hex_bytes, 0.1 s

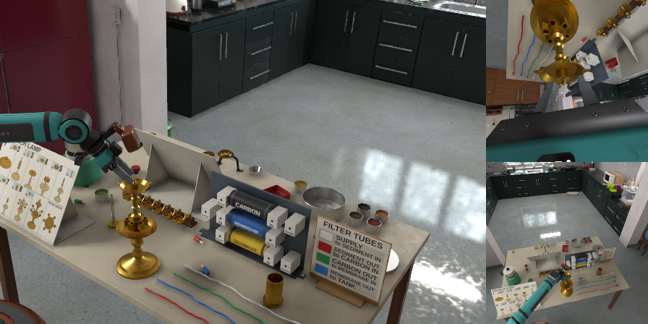R -308 830 1465, 64 76 11, -17 0 98, 41. Base. Camera 1173, 2 46 89, 100 -5 0

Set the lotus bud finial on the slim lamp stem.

7FC9247DF7B18107839C5800800800
